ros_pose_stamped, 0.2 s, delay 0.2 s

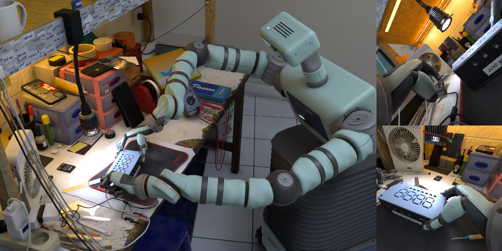R 789 -70 33, 38 47 -80, 79 -61 1, 68, tips 14 -1 105, 19 82 106, 4 76 106. L 890 63 39, 53 -39 -75, -63 41 -66, 0, tips 15 -31 90, 16 -45 92, 5 -37 56. Camera 959 904 780, -30 -78 -55, -93 36 -2
right_pose: {position: {x: 0.7887, y: -0.0698, z: 0.0327}, orientation: {x: -0.851, y: -0.418, z: -0.288, w: 0.135}}
right_gripper: {position: 0.0676}
right_thumb: {thumb_x: 0.0136, thumb_y: -0.0014, thumb_z: 0.1051}
right_index: {index_x: 0.0190, index_y: 0.0820, index_z: 0.1065}
right_middle: {middle_x: 0.0041, middle_y: 0.0758, middle_z: 0.1056}
left_pose: {position: {x: 0.8898, y: 0.0634, z: 0.0393}, orientation: {x: -0.439, y: 0.826, z: -0.319, w: 0.151}}
left_gripper: {position: 0.0000}
left_thumb: {thumb_x: 0.0147, thumb_y: -0.0307, thumb_z: 0.0902}
left_index: {index_x: 0.0157, index_y: -0.0449, index_z: 0.0918}
left_middle: {middle_x: 0.0053, middle_y: -0.0371, middle_z: 0.0561}

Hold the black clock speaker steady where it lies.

right_pose: {position: {x: 0.7894, y: -0.0696, z: 0.0260}, orientation: {x: -0.852, y: -0.417, z: -0.285, w: 0.137}}
right_gripper: {position: 0.0529}
right_thumb: {thumb_x: 0.0139, thumb_y: 0.0428, thumb_z: 0.1012}
right_index: {index_x: 0.0171, index_y: 0.0520, index_z: 0.1074}
right_middle: {middle_x: 0.0038, middle_y: 0.0632, middle_z: 0.1045}
left_pose: {position: {x: 0.8894, y: 0.0619, z: 0.0349}, orientation: {x: -0.437, y: 0.822, z: -0.330, w: 0.155}}
left_gripper: {position: 0.0005}
left_thumb: {thumb_x: 0.0148, thumb_y: -0.0328, thumb_z: 0.0892}
left_index: {index_x: 0.0161, index_y: -0.0427, index_z: 0.0905}
left_middle: {middle_x: 0.0053, middle_y: -0.0371, middle_z: 0.0571}
